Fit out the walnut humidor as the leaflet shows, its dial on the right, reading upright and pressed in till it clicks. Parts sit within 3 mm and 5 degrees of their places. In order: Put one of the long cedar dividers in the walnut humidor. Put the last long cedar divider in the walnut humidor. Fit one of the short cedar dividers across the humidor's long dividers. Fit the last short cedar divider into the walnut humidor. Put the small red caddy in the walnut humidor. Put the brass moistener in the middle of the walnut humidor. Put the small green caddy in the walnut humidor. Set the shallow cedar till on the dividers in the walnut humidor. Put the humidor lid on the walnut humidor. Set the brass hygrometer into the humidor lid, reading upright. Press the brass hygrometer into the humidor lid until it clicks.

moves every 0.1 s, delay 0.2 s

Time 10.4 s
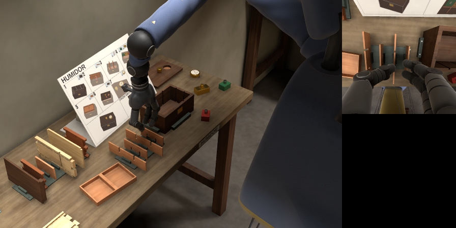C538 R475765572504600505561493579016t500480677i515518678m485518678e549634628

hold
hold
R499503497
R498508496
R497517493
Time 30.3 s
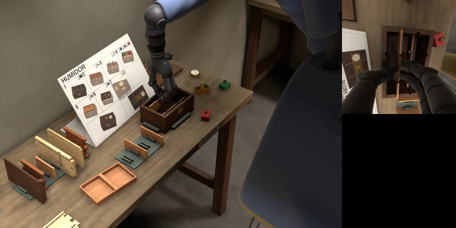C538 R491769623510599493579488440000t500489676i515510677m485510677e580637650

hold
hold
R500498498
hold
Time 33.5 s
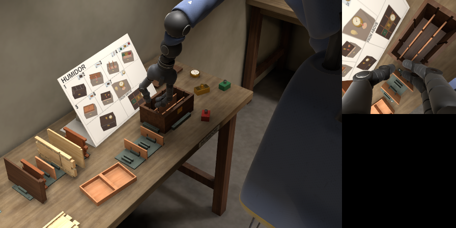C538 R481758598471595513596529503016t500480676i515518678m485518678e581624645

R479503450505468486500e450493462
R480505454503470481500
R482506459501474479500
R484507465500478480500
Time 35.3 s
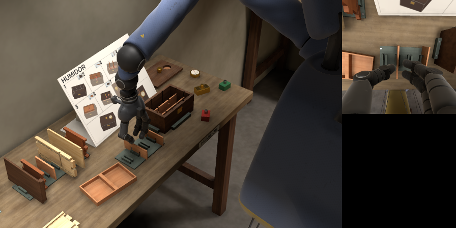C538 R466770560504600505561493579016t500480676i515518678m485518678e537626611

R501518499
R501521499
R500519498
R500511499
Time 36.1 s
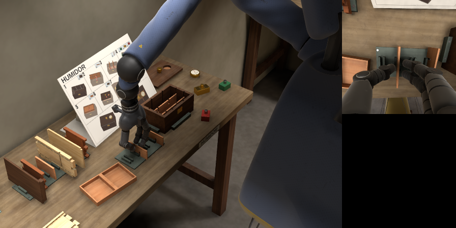C538 R466780560504600505561493579016t500480676i515518678m485518678e534632611

R500499499500499500500
R500499499
Rt500504500i500495500m500495500
hold
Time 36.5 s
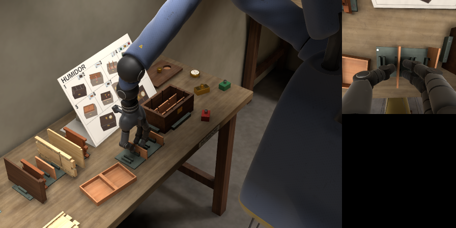C538 R466780560504600505561493579016t500480676i515518678m485518678e534632611

Rt500504500i500495500m500495500
Rt500504500i500494500m500495500
Rt500504500i500495500m500495500
Rt500504500i500494500m500495500
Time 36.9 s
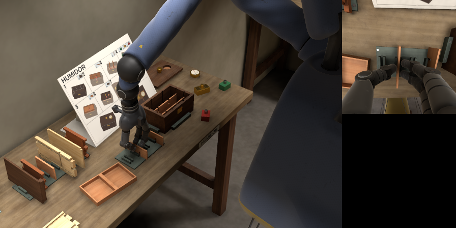C538 R466780560504600505560493579008t500483676i515514678m485514678e534632611

Rt500501500i500499500m500499500
Rt500513494i500489495m500490495
Rt500527485i500479489m500480489
Rt500535478i500472484m500473485
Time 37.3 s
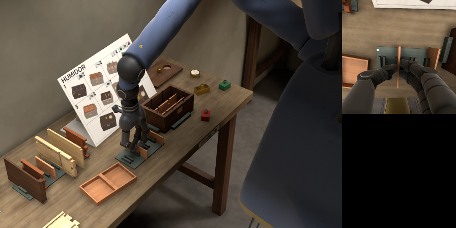C538 R466780560504600505560493579002t500485677i515510679m485510679e534632611

R500496499
R500491499
R500482499t500533480
R500472498
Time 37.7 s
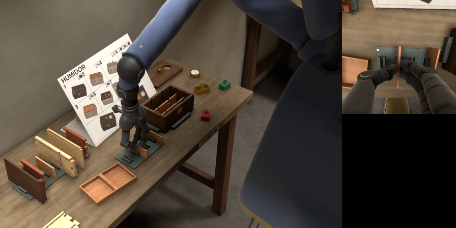C538 R466780560504600505560493579000t500488675i515509678m485509677e534632611

R501461501500500502500
R504450506501500506500
R511452517502500512500e542458516
R517463529503500518500e555462528
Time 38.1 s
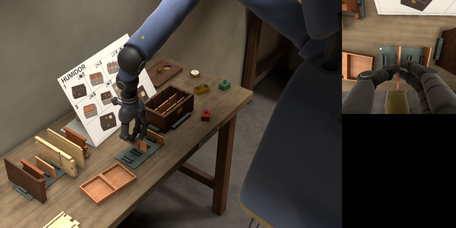C538 R466769561503600505560494579000t500488675i515509678m485509677e538625611

R522474538503499522500e564477541
R525482546503499519500e565491546
R527489553503500513500e561498542
R527496556502500502500e550501532
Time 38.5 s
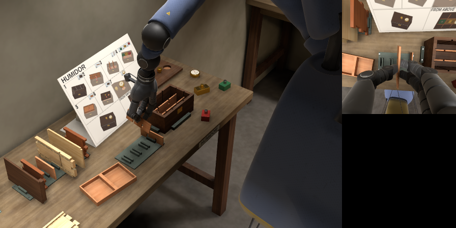C538 R472753572479597509560505580000t500488675i515509678m485509677e560610622

R525500556501501492500e536502522
R521502551499501483500e515502509
R517504544497501478500e496503500
R512506533496501478500e485511500
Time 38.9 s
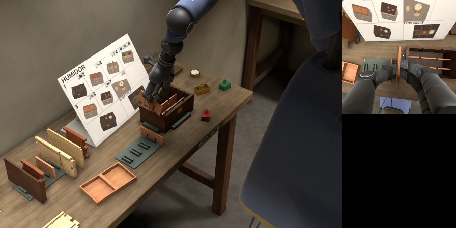C538 R483751595473596511560507580000t500488675i515509678m485509677e581609636

R509509523496501482500e481515500
R506511511498500489500
R502509503
R501507498
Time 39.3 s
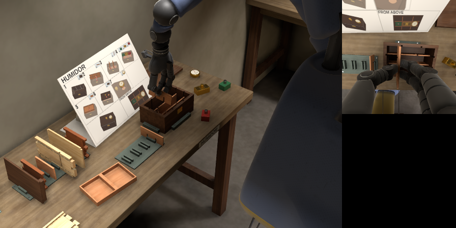C538 R490754611500600506561495579000t500488675i515509678m485509677e579612637

R500505498
hold
hold
hold
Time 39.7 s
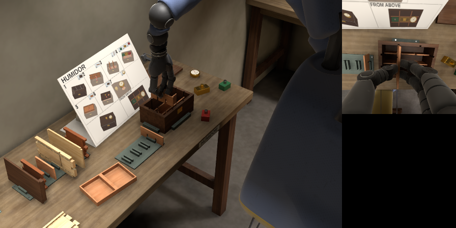C538 R490758612504600506560493580000t500488675i515509678m485509677e576614636

R500499498
hold
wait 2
R499500499501501499500e496507502
R498502499503501499500e492511502
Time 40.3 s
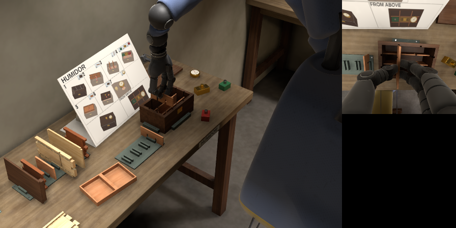C538 R490758612504600506560493580000t500488675i515509678m485509677e575615636

R498504499e494514505
R499504498501500499500e497515507
R500504498e498513506
R501504499
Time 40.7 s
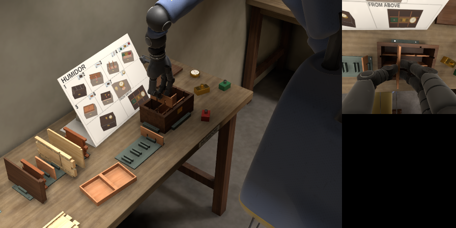C538 R489759612505600508561490579000t500488675i515509678m485509677e574617637

R500503499
R500502498
hold
hold
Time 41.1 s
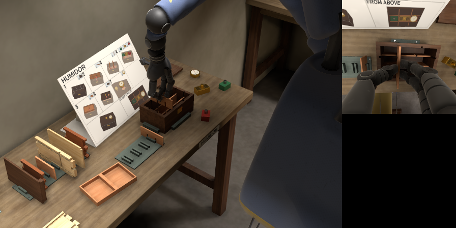C538 R490761612506600508561490579000t500488675i515509678m485509677e573621639

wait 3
R500500499
R500502499500500501500
R500506499
R500508499
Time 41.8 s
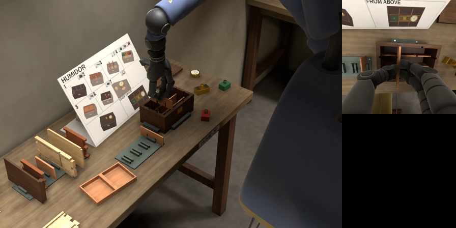C538 R490762612506600508561490579000t500488675i515509678m485509677e573621639

R500512499
R500515498
R500517498
R500515498
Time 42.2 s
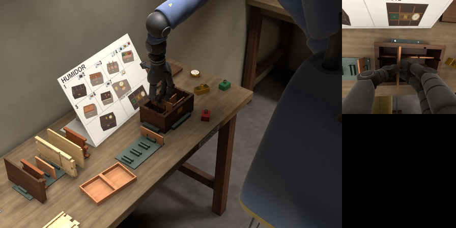C538 R490767612505600508561491579000t500488675i515509678m485509677e572624640

R500511499
R500506498
R500503498
hold
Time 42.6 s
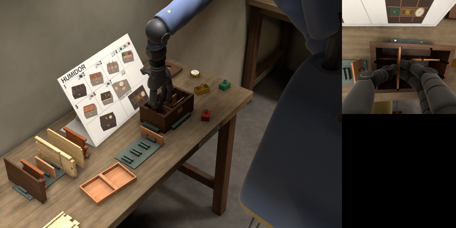C538 R490773613505600508561491579000t500488675i515509678m485509677e570628641

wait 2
Rt500517492i500485493m500486494
Rt500499500i500499500m500499500
Rt500499500i500501500m500501500
Rt500498500i500502500m500502500
Rt500497499i500503499m500503499
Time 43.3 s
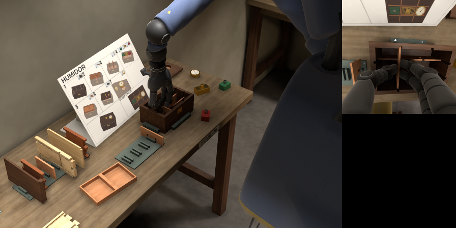C538 R490773612505600508561491579001t500486676i515510678m485510678e570629641

Rt500495500i500508500m500507500
Rt500495501i500508500m500507500
Rt500497501i500505500
R500498499i500502500
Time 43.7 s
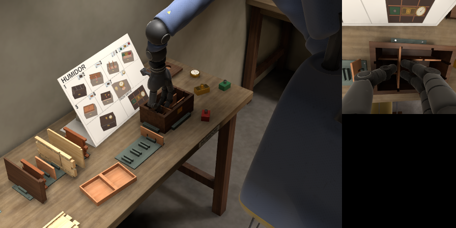C538 R490773612505600508561491579010t500482676i515515678m485515677e570629641

hold
R500495499
R500491498
R500483498
R500473498e507483496
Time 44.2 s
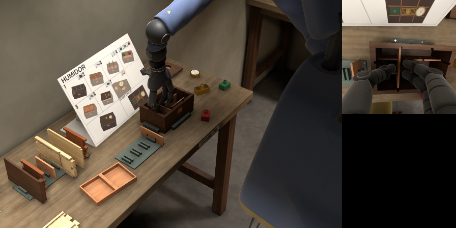C538 R490773612505600508561491579016t500480676i515518678m485519678e570629641

R498469488502499506500
R495473470504499516500
R492482454503499518500
R488491445500500512500
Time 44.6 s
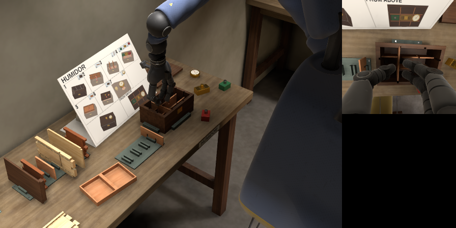C538 R489764611502600509561492579016t500480676i515518678m485519678e574622640

R484500444498500500500e467503483
R483507450496500488500e450505471
R487513462496501484500e451509471
R492518476497501488500
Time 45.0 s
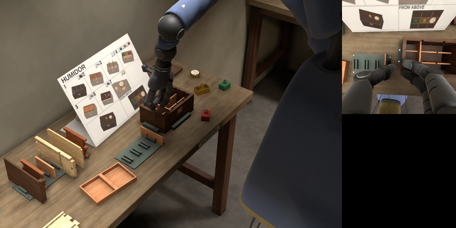C538 R484759590486598510561500579016t500480676i515518678m485519678e570620637

R498518489498500493500
R501514496
R501509499
R500506499
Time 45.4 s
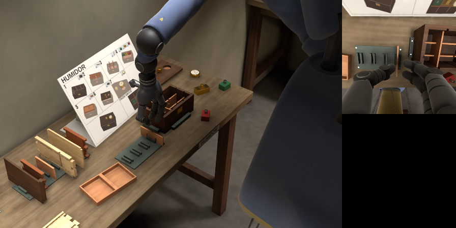C538 R481767579504600506561493579016t500480676i515518678m485519678e555624628

R499503498
hold
hold
R501499499
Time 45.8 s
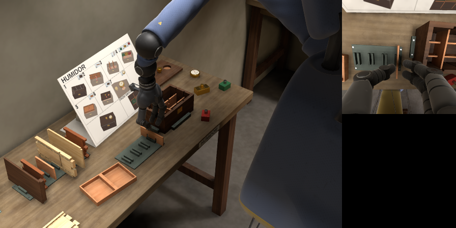C538 R481770579504600506561493579016t500480676i515518678m485519678e553627628

hold
hold
hold
R500504499
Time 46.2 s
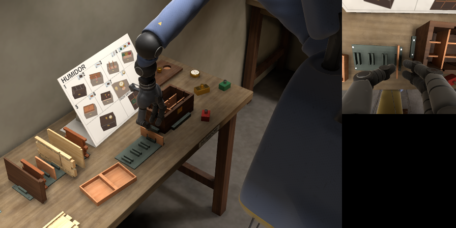C538 R481770579504600506561493579016t500480676i515518678m485519678e553627628

R500510499
R501517499
R500521499
R500518499
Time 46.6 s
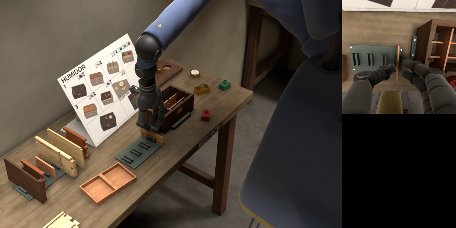C538 R481773579504600506561493579016t500480676i515518678m485519678e552629628

R500511498
R500504498
hold
hold
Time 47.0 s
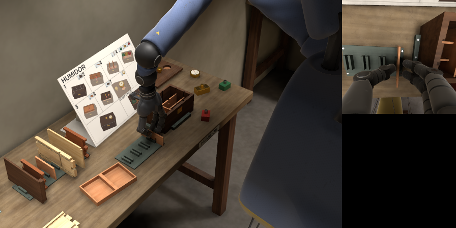C538 R481780579504600506561493579016t500480676i515518678m485519678e550634629

hold
Rt500504500i500495500m500496500
hold
Rt500504500m500496500
Rt500504500i500495500m500496500
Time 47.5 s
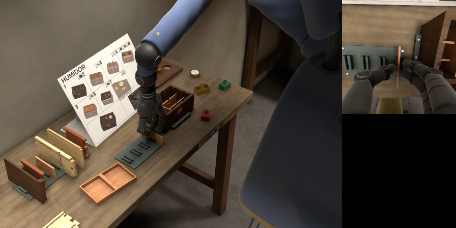C538 R481780579504600506561493579012t500482676i515516678m485517678e550634629

Rt500504500i500495500m500496500
Rt500504500i500495500m500496500
Rt500499500i500499500m500496500
Rt500506498i500495498m500496499
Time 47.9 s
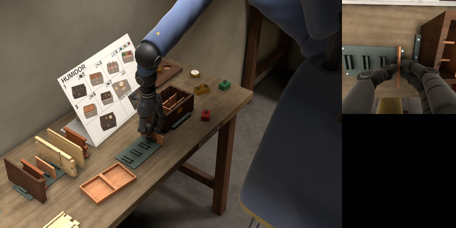C538 R481780579504600506561493579003t500486677i515511678m485513678e550634629

Rt500520490i500485493m500486494
Rt500532481i500475487m500478488
R500497499t500534478i500472485m500474486
R501492499m500474486
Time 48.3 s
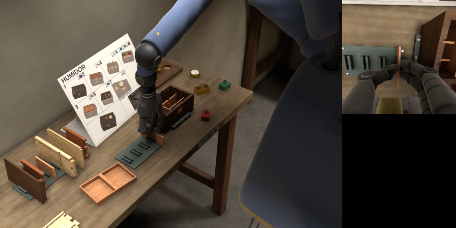C538 R481780579504600506561493579000t500488676i515510678m485511678e550634629

R501483499t500533480e505489499
R500474499i500472485e507482497
R500462500500500501500
R502453503501500503500
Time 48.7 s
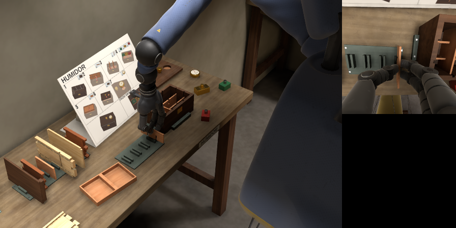C538 R481776580504600506561493579000t500489675i515510678m485510677e551632629

R508452513502500509500
R514461526504499517500
R520471538505499521500e570485535
R524481547506499518500e570494535
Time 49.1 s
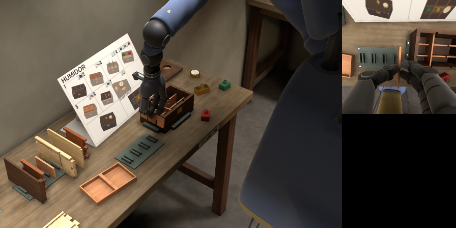C538 R483758584495600508561497579000t500489675i515510678m485510677e562620631

R524489552505500511500e563501531
R522496554502500501500e548505523
R520500552499500491500e530504514
R517503546496501483500e508503504
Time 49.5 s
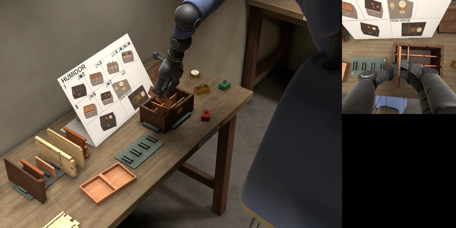C538 R492751604473595514560505580000t500489675i515510678m485510677e589616644

R514504539494501479500e490503498
R510506528495501482500e481505496
R506509517496501487500
R504511507498500493500e486513501
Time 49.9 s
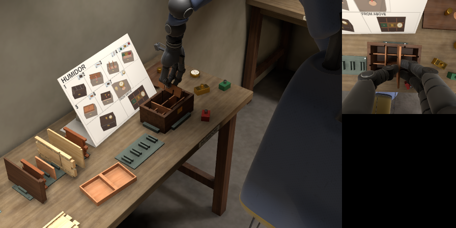C538 R499752623495600508561497580000t500489675i515510678m485510677e596617647

R501509501500500497500e493516505
R501506498e498517508
R500504498e499516508
hold
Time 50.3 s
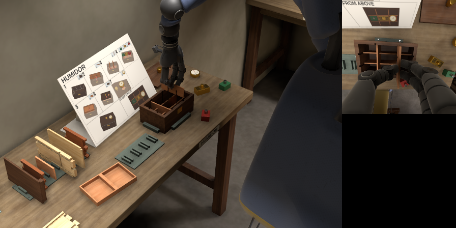C538 R501757627504600505560493579000t500489675i515510678m485510677e591621647

hold
hold
hold
hold
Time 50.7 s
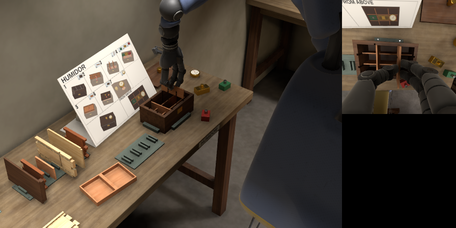C538 R501758627504600505561493579000t500489675i515510678m485510677e591624649

R499500498503501499500
R498502497505501498500
R498503497504501498500
R499504498
R501504499
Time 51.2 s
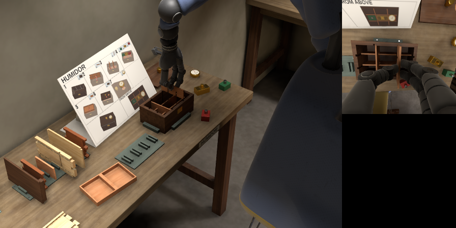C538 R500759627506599509561490579000t500489675i515510678m485510677e588623648

R501504499
R500502499
R499501498
hold
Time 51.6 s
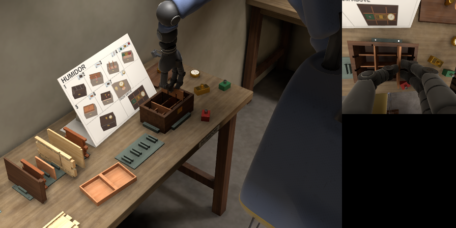C538 R500761627507599510562488578000t500489675i515510678m485510677e586625647

R500500498
hold
hold
hold
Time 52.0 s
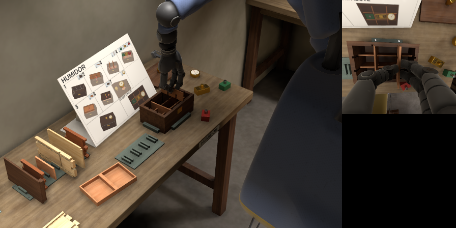C538 R500762627507599510562488578000t500489675i515510678m485510677e586625648

hold
R501500498
R501504498
R500509499t500532481m500473486
R500513499
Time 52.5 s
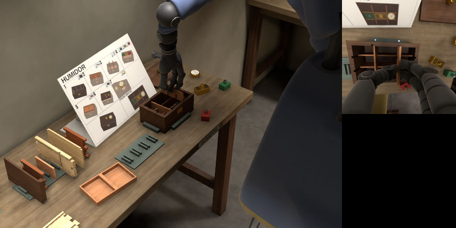C538 R500762626507599510562488578000t500489675i515510678m485510677e586625648

R500515499
R500516498
R500515498
R501512498
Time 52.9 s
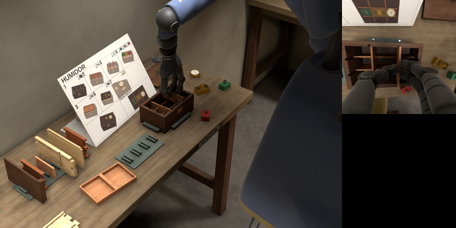C538 R500768627507599510562488578000t500489675i515510678m485510677e584629649

R501507499
R500502499
hold
hold
